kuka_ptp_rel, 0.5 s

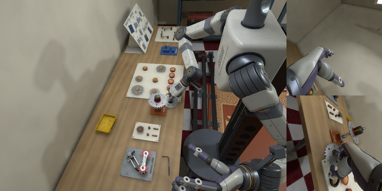R joints 53 32 -111 128 1 -82 66, 326 -49 10, 15 -23 -96, 76 64 -3, 23, tips 17 20 107, 17 74 108, 6 43 74, -10 41 66, -21 39 60. L joints -44 13 81 135 114 -22 30, 257 538 448, 95 -30 14, -24 -91 -35, 96, tips 15 12 123, 21 -106 124, 4 -106 125, -13 -107 122, -28 -104 102. Torso joints 777. Base. Camera 287 715 890, 21 -64 -74, -97 -21 -9

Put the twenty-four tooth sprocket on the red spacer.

R: PTP_REL {A1 -0.43, A2 0.24, A3 -0.21, A4 -0.84, A5 -0.62, A6 0.94, A7 0.07}
R: GRIP(21.5)
R: SET_thumb({thumb_x 0.0, thumb_y 1.9, thumb_z 0.0})
R: SET_index({index_x 0.0, index_y -2.5, index_z 0.0})
